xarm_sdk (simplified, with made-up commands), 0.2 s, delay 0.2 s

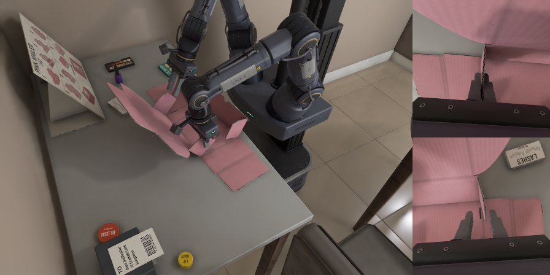R 494 -12 103, 43 3 -90, 8 -100 0, 30. L 500 231 59, -15 -1 -99, 8 -100 0, 2. Base. Camera 832 794 800, -34 -58 -74, -86 50 1
right.set_servo_cartesian([493.5, -12.3, 103.2, 179.8, -25.4, 4.4])
right.set_gripper_position(232)
left.set_servo_cartesian([499.9, 231.0, 58.8, -179.9, 8.4, 4.5])
left.set_gripper_position(16)
base.move(0.0, 0.0, 0.0)

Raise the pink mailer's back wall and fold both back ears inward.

right.set_servo_cartesian([444.8, -19.6, 126.7, 180.2, -6.6, 4.3])
right.set_gripper_position(1)
left.set_servo_cartesian([483.6, 229.7, 49.4, -180.3, -9.5, 4.6])
left.set_gripper_position(1)
base.move(0.1, -0.1, 0.0)
